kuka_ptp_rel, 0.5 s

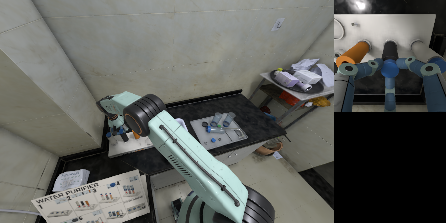R joints -35 56 60 -4 59 -23, 528 377 176, 0 0 -100, 51 86 0, 26, tips 0 -21 146, 18 10 146, -18 10 145. Torso joints 307. Base. Head -16 48. Camera 45 188 827, 65 -18 -74, -27 -96 0

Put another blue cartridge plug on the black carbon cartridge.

PTP_REL {A1 0.02, A2 0.98, A3 -0.48, A4 -0.03, A5 -0.45, A6 0.02}
GRIP(10.5)
SET_thumb({thumb_x 0.0, thumb_y 8.1, thumb_z -5.8})
SET_index({index_x -9.9, index_y -4.9, index_z -8.4})
SET_middle({middle_x 9.2, middle_y -5.8, middle_z -8.1})
